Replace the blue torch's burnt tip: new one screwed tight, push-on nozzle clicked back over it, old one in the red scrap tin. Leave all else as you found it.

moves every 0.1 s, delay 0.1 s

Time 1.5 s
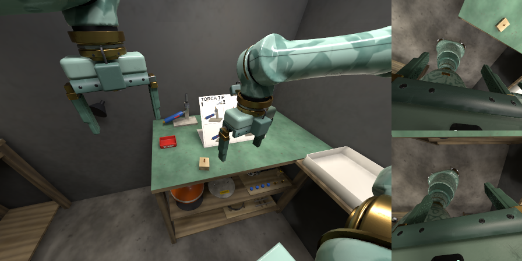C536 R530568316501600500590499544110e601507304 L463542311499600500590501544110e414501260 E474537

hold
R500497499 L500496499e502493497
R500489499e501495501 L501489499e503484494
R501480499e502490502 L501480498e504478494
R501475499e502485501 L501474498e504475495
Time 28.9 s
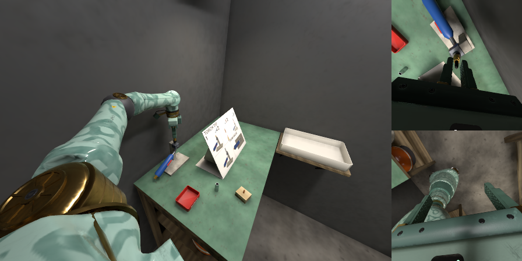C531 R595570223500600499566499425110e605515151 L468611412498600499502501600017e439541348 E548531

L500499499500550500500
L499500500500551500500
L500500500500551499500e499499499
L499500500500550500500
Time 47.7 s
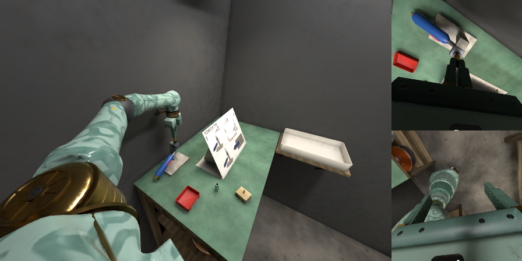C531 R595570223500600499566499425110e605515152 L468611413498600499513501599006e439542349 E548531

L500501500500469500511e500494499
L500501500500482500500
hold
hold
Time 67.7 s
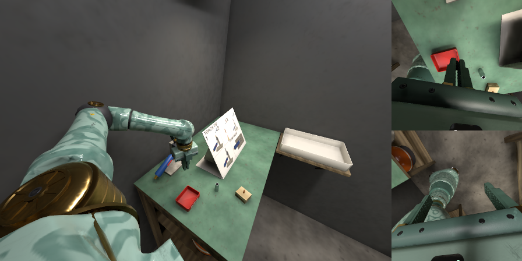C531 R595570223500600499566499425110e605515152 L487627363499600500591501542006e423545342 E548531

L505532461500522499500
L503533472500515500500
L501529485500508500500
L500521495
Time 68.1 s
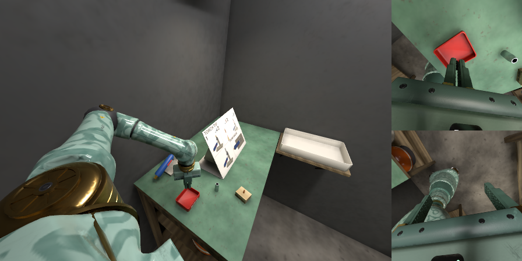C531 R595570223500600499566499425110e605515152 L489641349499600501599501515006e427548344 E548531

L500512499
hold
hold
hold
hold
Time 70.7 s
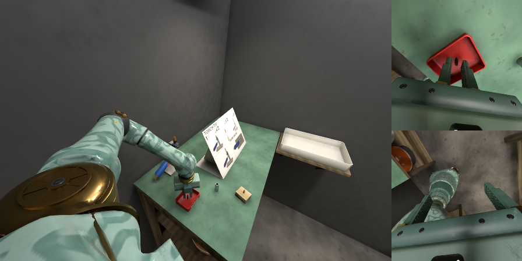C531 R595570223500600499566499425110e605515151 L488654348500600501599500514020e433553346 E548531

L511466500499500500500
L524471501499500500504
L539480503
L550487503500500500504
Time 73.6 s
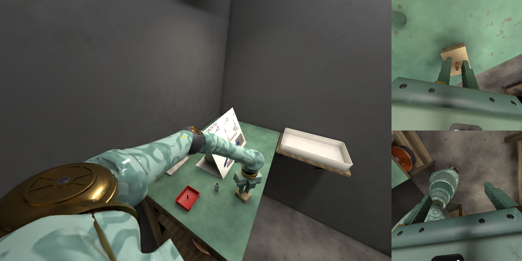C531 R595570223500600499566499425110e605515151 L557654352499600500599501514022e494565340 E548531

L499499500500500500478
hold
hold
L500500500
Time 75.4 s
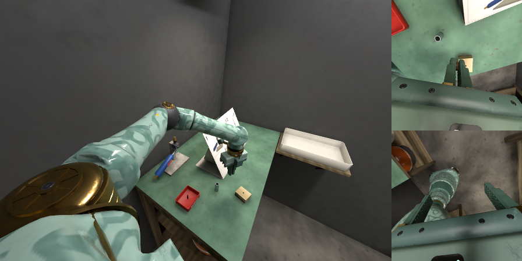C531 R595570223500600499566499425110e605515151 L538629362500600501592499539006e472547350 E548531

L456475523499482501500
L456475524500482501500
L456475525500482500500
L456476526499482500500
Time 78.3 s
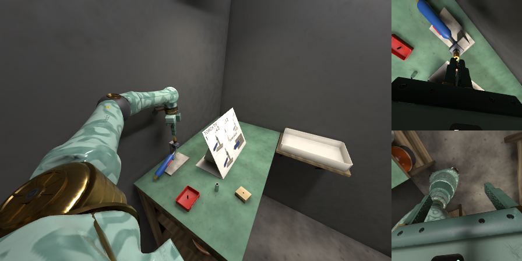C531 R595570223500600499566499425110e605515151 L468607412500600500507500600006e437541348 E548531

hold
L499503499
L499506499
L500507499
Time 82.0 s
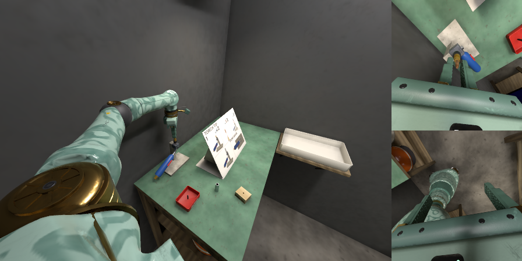C531 R595570223500600499566499425110e605515152 L468611412501600500504500400017e436547347 E548531

L499502499500470500500
L500500499499455500500
L500499500498451500500
L500500500498450500500e502495500
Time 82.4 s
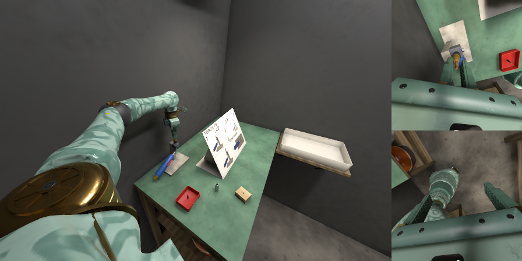C531 R595570223500600499566499425110e605515152 L468611412501600500549500413017e436547347 E548531

L500500500499450500500
L500499500499450499500
L499499499499450499500
L499500499498449500500
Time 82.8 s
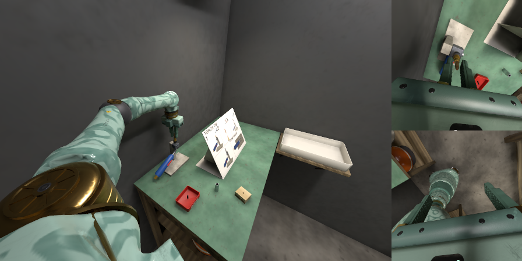C531 R595570223500600499566499425110e605515152 L468611412501600501597499476017e436545347 E548531

L500500500498450500500
L500500500499450500500
L500499499499450500500e499495499
L500499499499449499500
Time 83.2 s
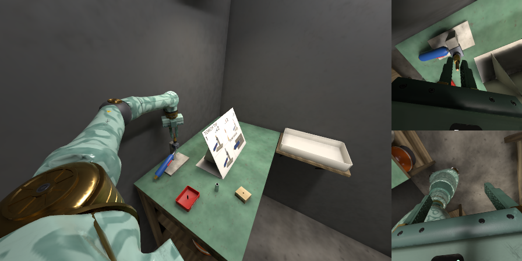C531 R595570223500600499566499425110e605515151 L468611412500600500592500538017e436545347 E548531

L500499500498449499500
L500500500498450500500
L500500500499451500500
L500500499499454500500
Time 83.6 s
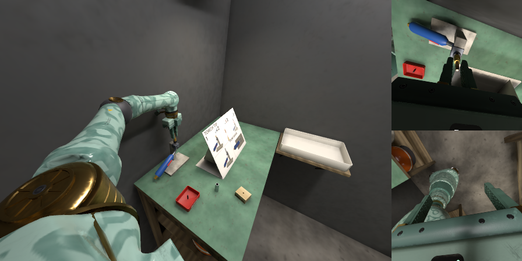C531 R595570223500600499566499425110e605515152 L468611412500600500534500594017e437543348 E548531

L499499499499463500500
L500499500499475500500e502495500
L500499500500489500500
L500499500500497500500
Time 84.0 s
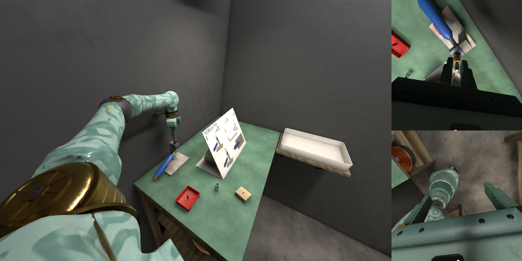C531 R595570223500600499566499425110e605515151 L468611412500600500496500600017e437542348 E548531

hold
L500500500500500500483
hold
hold
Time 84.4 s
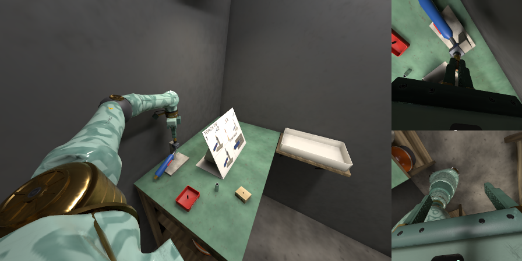C531 R595570223500600499566499425110e605515152 L468611412500600500496500600006e437542348 E548531

hold
L500500499500511500500
L500500499501531500500
L500500499502546500500
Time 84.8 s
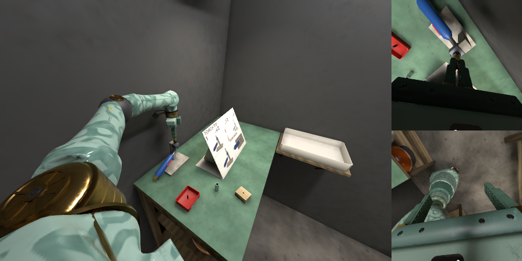C531 R595570223500600499566499425110e605515151 L468611412500600500508500600006e437542348 E548531

L500500499502549500500
L500499499502550500500
L500499499502550500500
L500499499502551500500
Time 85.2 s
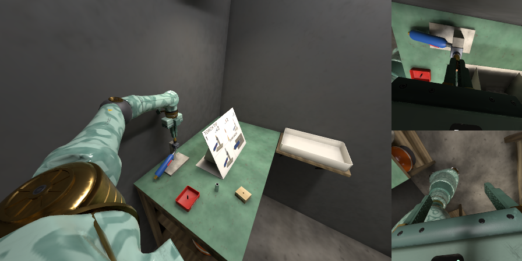C531 R595570223500600499566499425110e605515151 L468611412500600499577500564006e437544347 E548531

L500499498502551500500e498500500
L500499498502551499500
L499499498502551499500
L499499498502551499500
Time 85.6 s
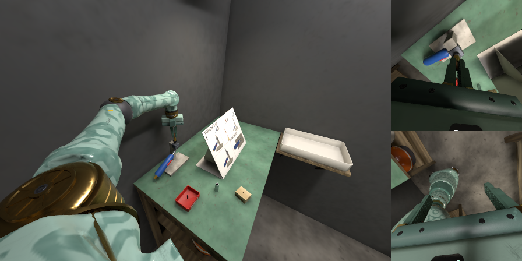C531 R595570223500600499566499425110e605515151 L468611412500600499600500504006e437544347 E548531

L499499498502550499500
L499499498502550499500
L499499498501551499500
L498499498501551499500e499500501
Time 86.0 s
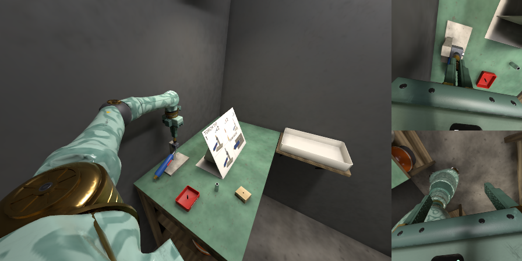C531 R595570223500600499566499425110e605515151 L468611412500600500571500430006e436546347 E548531

L498499498501551499500
L498499499501546500500
L498499499501537500500
L498499499501525500511
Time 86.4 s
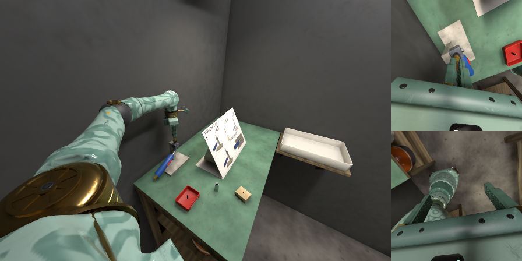C531 R595570223500600499566499425110e605515151 L468611412501600500520500402006e436546347 E548531

L498499499501512500500
L498499499
hold
L500500500499489500500
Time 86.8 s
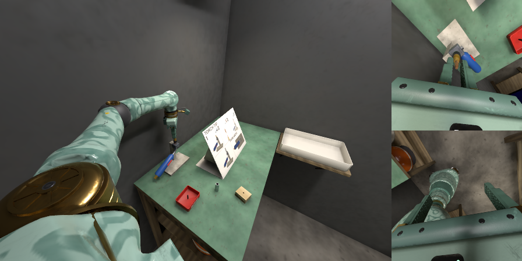C531 R595570223500600499566499425110e605515152 L468611412501600501504500400017e435546347 E548531

L500500500499470500500
L500499500499455500500
L499499499498450500500
L500499499498450500500e501495499
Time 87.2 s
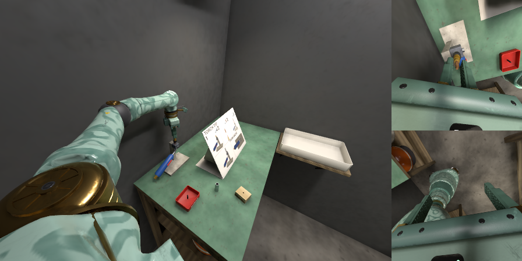C531 R595570223500600499566499425110e605515151 L468611412501600500549500413017e435546347 E548531

L500500500499450500500
L501499500499450499500
L500500500498450499500
L499500500498450500500
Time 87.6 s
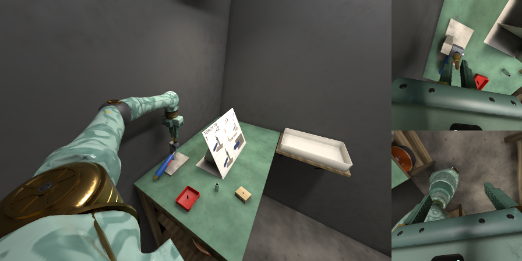C531 R595570223500600499566499425110e605515152 L468611412501600500594499467017e436545347 E548531

L499500500499450500500
L500499499499450500500e500496501
L500499499499449500500
L501499500499450500500
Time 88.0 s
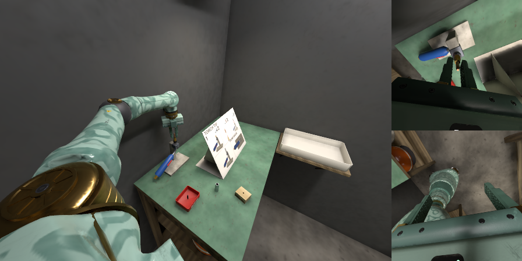C531 R595570223500600499566499425110e605515152 L468611412501600500592499539017e436544347 E548531

L500499500498450499500
L500500499498450499500
L499500499499450500500e500494500
L500500499499455500500
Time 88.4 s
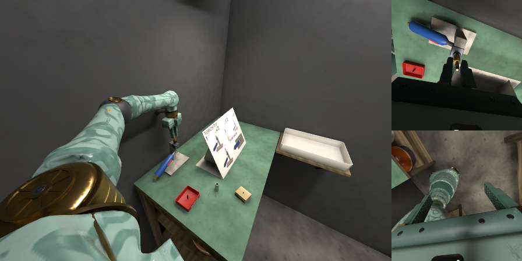C531 R595570223500600499566499425110e605515151 L468611412501600500533500594017e437543348 E548531

L501499500499463500500
L500500500499476500500
L500499500500489500500
hold
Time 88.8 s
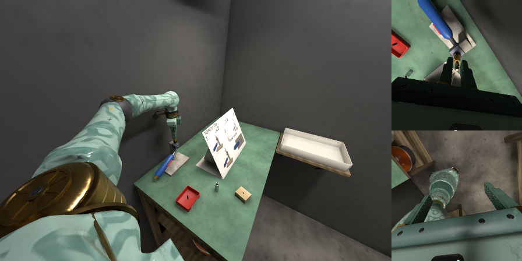C531 R595570223500600499566499425110e605515152 L468612412500600500496500600017e437542348 E548531

hold
L499500500500500500483
hold
L500500499
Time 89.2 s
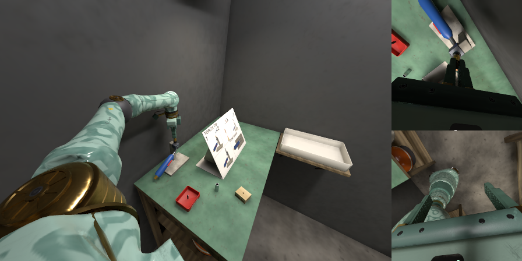C531 R595570223500600499566499425110e605515152 L468611412501600500496500600006e437542348 E548531

hold
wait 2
L500500499500521500500
L500500499501541500500
L500500499502550500500
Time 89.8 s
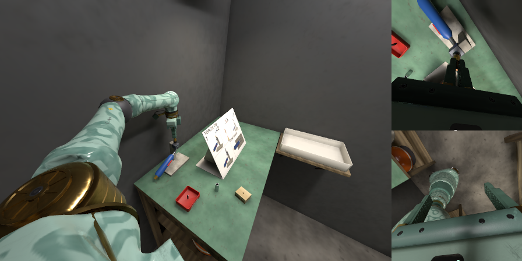C531 R595570223500600499566499425110e605515152 L468611412501600500506500600006e437543348 E548531

L500500499502551500500
L500499499502551500500
L500499499502551500500
L500499499502551500500e498499499
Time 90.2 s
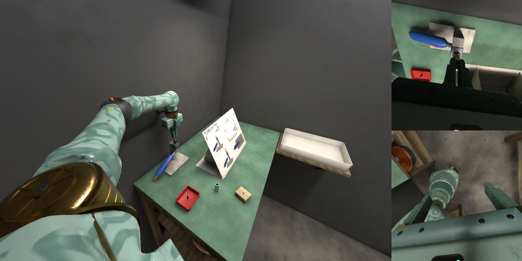C531 R595570223500600499566499425110e605515151 L468611412500600499577500564006e437545347 E548531

L499499499503552500500
L499499499502551499500
L499499498502550499500
L499499498502551499500
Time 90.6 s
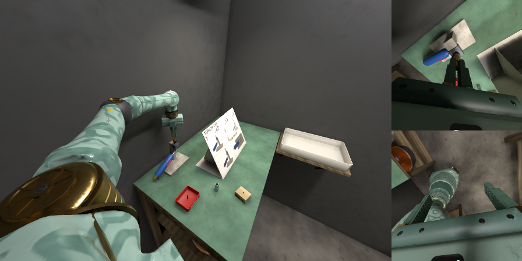C531 R595570223500600499566499425110e605515151 L468611412500600500600500496006e436545347 E548531

L499499498501551499500
L499499498501551499500
L499499499502550499500
L498499499501551499500e498498498
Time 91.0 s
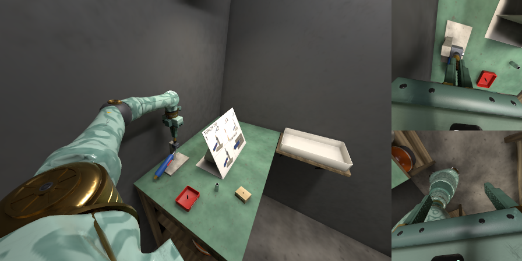C531 R595570223500600499566499425110e605515151 L468611412500600500577500437006e436546347 E548531

L498499499501549500500
L498499499501542500500
L498499499501532500511
L498499499501518500500
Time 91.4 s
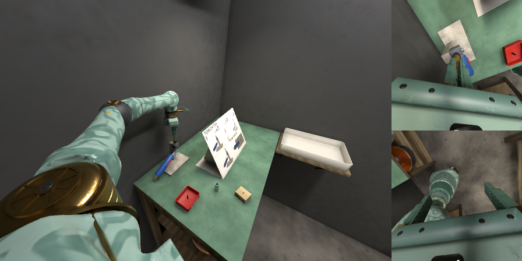C531 R595570223500600499566499425110e605515151 L468611412501600500520500402006e436546347 E548531

L499499499500507500500
hold
L500500500500497500500
L500500500500480500500
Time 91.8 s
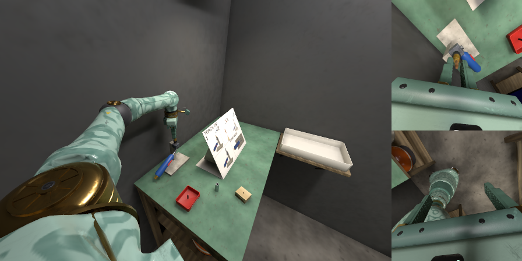C531 R595570223500600499566499425110e605515152 L468611412501600500504500400017e436546348 E548531

L499499500499461500500
L500499500499452499500
L500499500499450499500
L500500499498449500500
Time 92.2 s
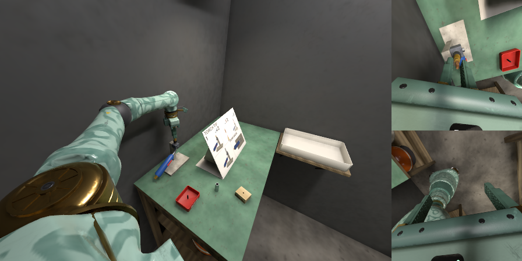C531 R595570223500600499566499425110e605515152 L468611412501600500548500412017e436546347 E548531

L500499499498450500500
L500499500499450500500e501496501
L500500500499449500500
L500500500498450499500
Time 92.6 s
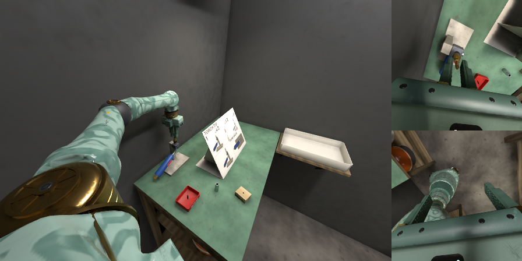C531 R595570223500600499566499425110e605515151 L468611412501600500594499467017e436545347 E548531

L500499499498450499500
L499499499499450500500
L499500499499449500500e500495501
L500500500499449500500
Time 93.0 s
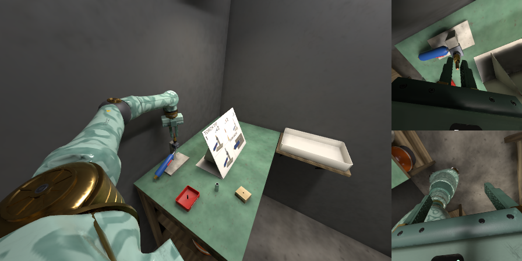C531 R595570223500600499566499425110e605515151 L468611412501600500592499538017e436544347 E548531

L500499500498450500500
L500500500498451500500
L500500500499451500500
L500499499499458500500
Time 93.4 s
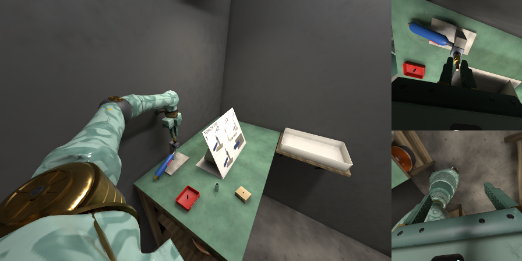C531 R595570223500600499566499425110e605515151 L468611412500600500543500590017e437543348 E548531

L500499499499468499500
L500499500500483500500
L500500500500494500500
hold
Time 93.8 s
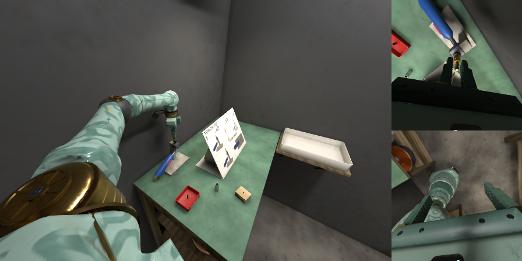C531 R595570223500600499566499425110e605515152 L468611412501600500497500600017e437542348 E548531

L499500499500500500483
hold
L499499499
hold
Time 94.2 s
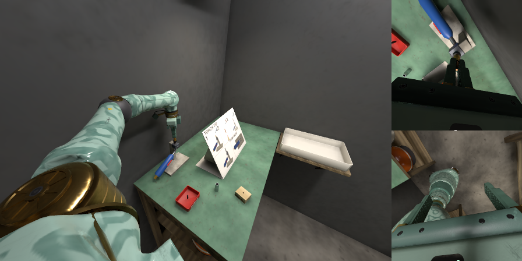C531 R595570223500600499566499425110e605515151 L468611412501600500496500600006e437542348 E548531

L499499499500504500500
L499499499501521500500
L499499499501539500500e500499500
L499499499502549500500
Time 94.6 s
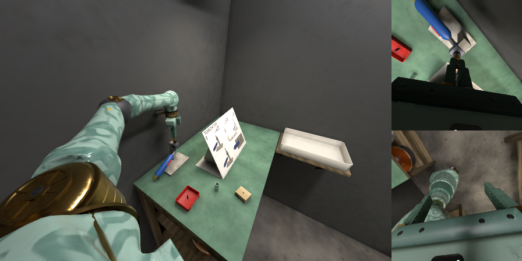C531 R595570223500600499566499425110e605515151 L468611412501600500524500597006e437543347 E548531

L499499499502551500500
L499499499502551500500
L499499499502550500500
L499499499503551500500
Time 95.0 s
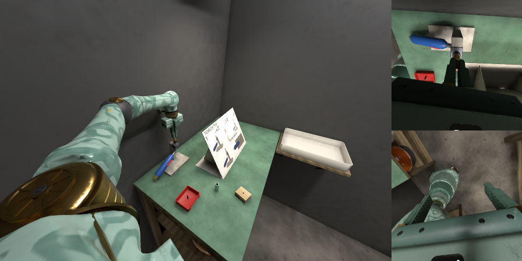C531 R595570223500600499566499425110e605515151 L468611412501600499577500564006e437544347 E548531

L499499499503551500500
L499499499502551499500
L499499499502550499500e496499498
L499499499502551499500
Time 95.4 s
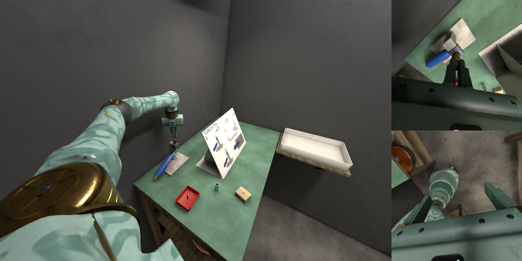C531 R595570223500600499566499425110e605515151 L468611412500600500600500495006e437545348 E548531

L499499499502551499500
L499499499501551499500
L499499499501551499500
L498498499501550499500
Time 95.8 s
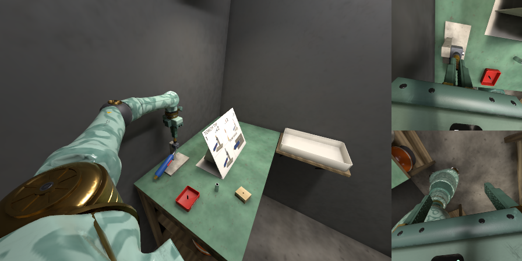C531 R595570223500600499566499425110e605515151 L468612412500600500564500423006e436546347 E548531

L498498499502549499500
L498498499501542500500
L498498499501532500511
L498498499501518500500
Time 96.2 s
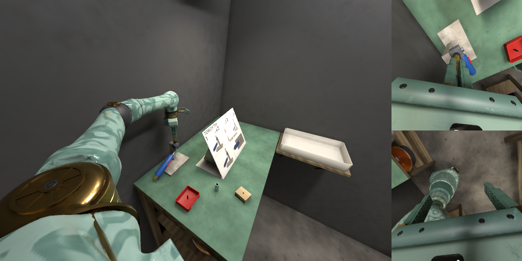C531 R595570223500600499566499425110e605515151 L468612412501600500510500400017e436547347 E548531

L500499499500504500500
L500500500499481500500e502495501
L500500500499461500500
L500499500499452500500
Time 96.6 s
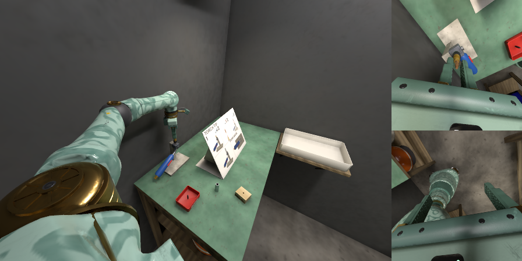C531 R595570223500600499566499425110e605515151 L468611412501600500523500403017e436546347 E548531

L500499500499450500500
L499500500499450499500
L500500500498449499500
L500500499498450500500
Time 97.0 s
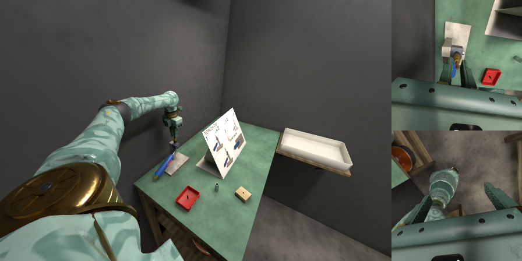C531 R595570223500600499566499425110e605515152 L468611412501600500587499451017e436546347 E548531

L500499499498450500500
L500499499499450500500e499495499
L499499500499450500500
L500500500499450500500
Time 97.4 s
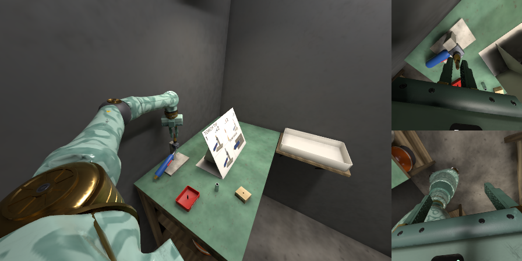C531 R595570223500600499566499425110e605515152 L468611412501600500599499513017e436545347 E548531

L500500500498450499500
L500500499498450499500
L500500499499450500500
L500499499499450500500e500495501
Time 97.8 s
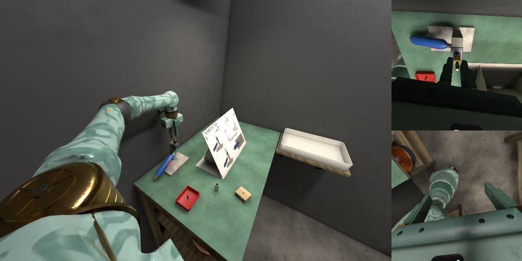C531 R595570223500600499566499425110e605515152 L468612412501600500565500576017e436544348 E548531

L500499500499451500500
L500499500499459500500
L500499500499468500500
L499500500499482500500
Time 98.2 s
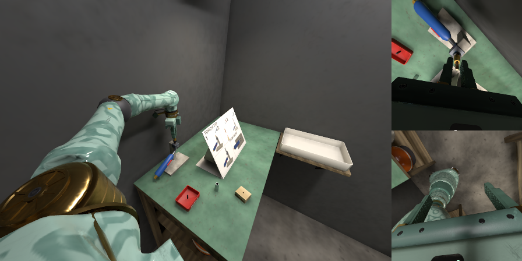C531 R595569223500600499566499425110e605515151 L468611412500600500507500600017e437542348 E548531

hold
L500500499
L500499499500501500483
hold
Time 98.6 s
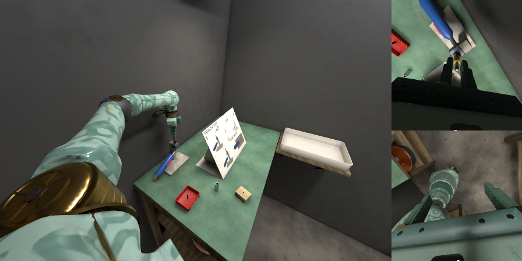C531 R595570223500600499566499425110e605515151 L468611412500600500496500600006e437542348 E548531

L500499499500500500500
hold
hold
hold
L499499499501521500500
